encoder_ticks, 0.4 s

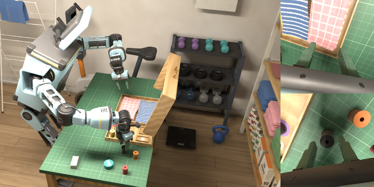R joints 106 46 -88 67 87 -83 -24, 605 -387 59, 1 1 -100, 71 -71 0, 48. L joints 117 26 -90 107 -102 88 -9, 501 72 155, 25 1 -97, -97 0 -25, 50. Torso joints 427. Base. Camera 849 -1573 1280, -11 81 -57, 98 17 4
3252,2569,1045,2806,3033,1102,1774,48,3376,2340,1024,3261,885,3054,1949,50,427,0,0,2048

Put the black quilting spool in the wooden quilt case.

3226,2564,1045,2796,3024,1128,1771,48,3376,2340,1024,3261,885,3054,1949,50,427,0,0,2048
